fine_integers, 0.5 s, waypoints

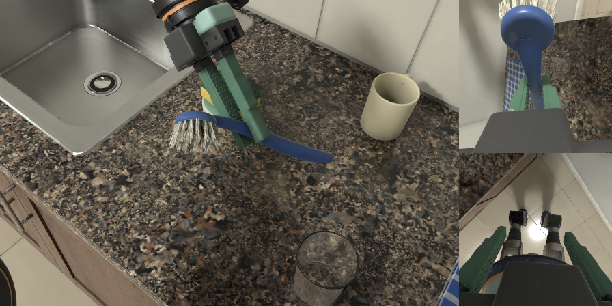R 347 18 242, 0 0 -100, 0 -100 0, 80. L 328 419 237, 39 -67 -62, -61 32 -73, 16. Camera 252 81 634, 10 61 -78, 99 -12 3
34713,1765,24245,-31410,2,-4,8000,32819,41866,23663,-12060,24946,-13293,1620

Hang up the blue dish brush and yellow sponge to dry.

34713,1771,24250,-31407,6,7,8000,38262,37818,25860,-21714,20780,-17387,0
